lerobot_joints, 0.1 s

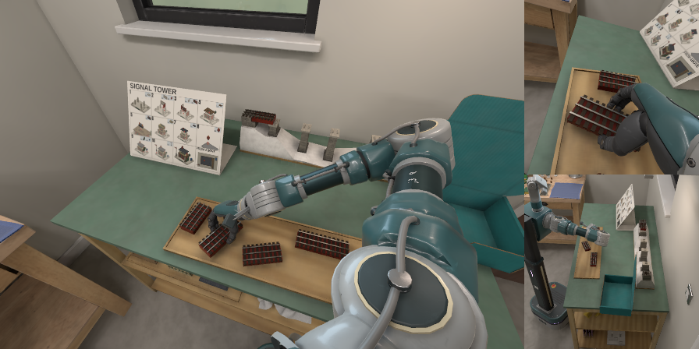R joints 69 78 -103 127 34 -31 76, 421 -176 34, -4 34 -94, 99 13 1, 45, tips 15 16 124, 23 77 125, 6 74 125, -10 40 58, -21 41 53. Torso joints 723. Base. Head -42 46. Camera 113 -59 605, 52 -46 -72, -67 -74 0
{"j1.pos": 69.4, "j2.pos": 77.9, "j3.pos": -103.4, "j4.pos": 126.9, "j5.pos": 34.1, "j6.pos": -31.0, "j7.pos": 75.6, "grip.pos": 46, "thumb_x.pos": 15.2, "thumb_y.pos": 16.1, "thumb_z.pos": 124.1, "index_x.pos": 23.3, "index_y.pos": 77.0, "index_z.pos": 124.9, "middle_x.pos": 6.4, "middle_y.pos": 74.2, "middle_z.pos": 124.7, "ring_x.pos": -9.6, "ring_y.pos": 40.0, "ring_z.pos": 58.3, "little_x.pos": -21.2, "little_y.pos": 40.8, "little_z.pos": 52.6, "t1.pos": 722.9, "forward.pos": 0.0, "left.pos": 0.0, "turn_left.pos": 0.0, "pan.pos": -42.0, "tilt.pos": 45.9}

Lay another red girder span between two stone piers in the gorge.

{"j1.pos": 73.9, "j2.pos": 81.0, "j3.pos": -102.7, "j4.pos": 127.6, "j5.pos": 44.2, "j6.pos": -32.0, "j7.pos": 68.1, "grip.pos": 31, "thumb_x.pos": 16.3, "thumb_y.pos": 35.2, "thumb_z.pos": 120.1, "index_x.pos": 22.4, "index_y.pos": 66.0, "index_z.pos": 123.1, "middle_x.pos": 6.0, "middle_y.pos": 63.7, "middle_z.pos": 121.9, "ring_x.pos": -10.3, "ring_y.pos": 40.8, "ring_z.pos": 57.5, "little_x.pos": -20.9, "little_y.pos": 40.6, "little_z.pos": 51.6, "t1.pos": 723.0, "forward.pos": -0.1, "left.pos": -0.1, "turn_left.pos": 0.0, "pan.pos": -42.0, "tilt.pos": 45.9}
